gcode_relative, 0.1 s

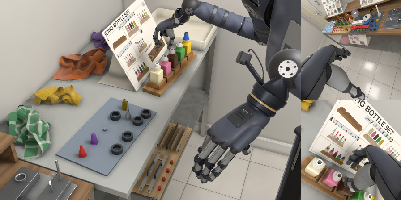R 182 -649 185, -1 -1 -100, 61 -79 0, 30, tips 15 24 125, 24 69 125, 6 69 125, -10 40 66, -21 39 60. L 498 202 437, 0 0 -100, -100 0 0, 96, tips 15 12 123, 21 -106 124, 4 -106 125, -13 -107 122, -28 -104 102. Camera 856 610 997, -34 -71 -62, -90 44 0

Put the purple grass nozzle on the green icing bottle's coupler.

T1 G91 G1 X20.9 Y12.6 Z-2.8 A0.2 B-0.2 C0.6 S29.6
